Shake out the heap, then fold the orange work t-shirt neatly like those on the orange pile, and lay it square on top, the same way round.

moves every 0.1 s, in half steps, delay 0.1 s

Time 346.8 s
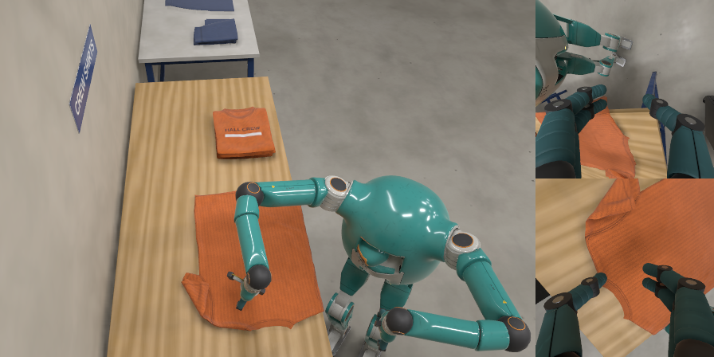C546 R491854449481594529536479591049t500466645i512533647m488533647e492794505 L602855417504594533478533408050t500534646i512467647m488467647e671800390

R538464520483512489500 L570464451482518504500
R536466519485512490500 L567464451482516504500
R536468519483510492500 L564466451483516505500
R536468516483510492500 L564466454483516505500
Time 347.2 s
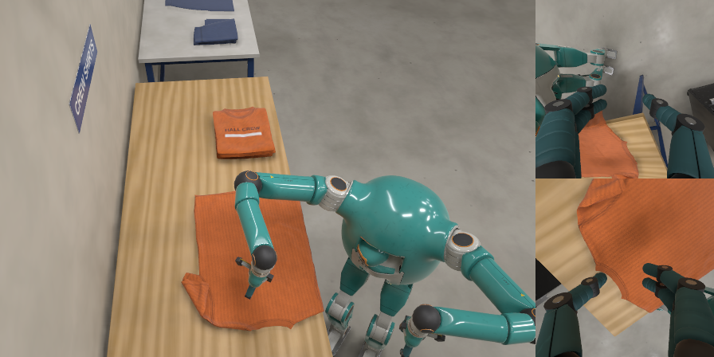C546 R500846453489598518542488590049t500466645i512533647m488533647e490791515 L616847406504598519466519408050t500534646i512467647m488467647e687796394

R533470516485508490500 L562468457485514503500
R532472515487508490500 L556470458486514502500
R529474515488508493500 L551474461488512503500
R526476513489508494500 L547476466488512503500
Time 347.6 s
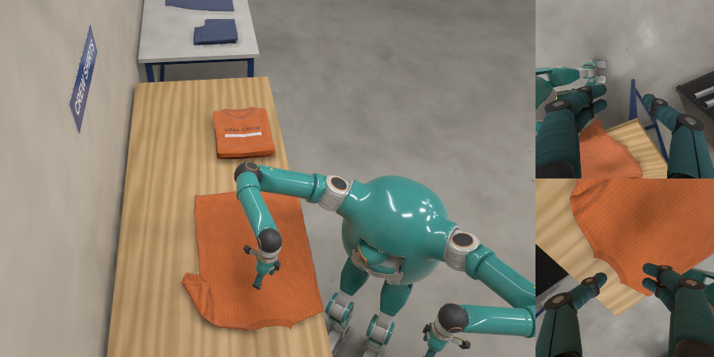C546 R507840456496600507547496588049t500466645i512533647m488533647e490789523 L629841396502600508455508411050t500534646i512467647m488467647e700794399

R523480513489506494500 L544480471488510503500
R520482511492504494500 L535482475490508503500
R511490506495504496500 L520490485
L507498495498502499500
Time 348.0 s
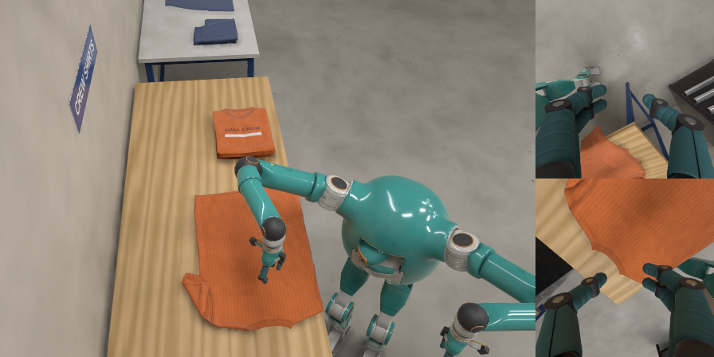C546 R512836459500600500551500586049t500466645i512533647m488533647e490788529 L637836390499600501449500414050t500534646i512467647m488467647e709793404

hold
hold
hold
B498499495
B494498485
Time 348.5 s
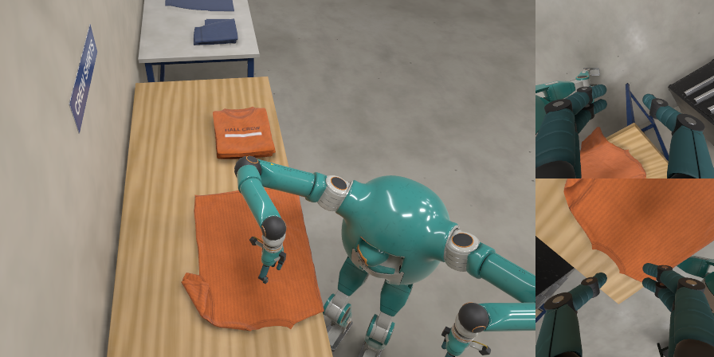C546 R512836459500600500551500586049t500466645i512533647m488533647e490788530 L637836390500600500449500414050t500534646i512467647m488467647e709793405

L499498502 B489496474
B484494463
B480493454
B476493445
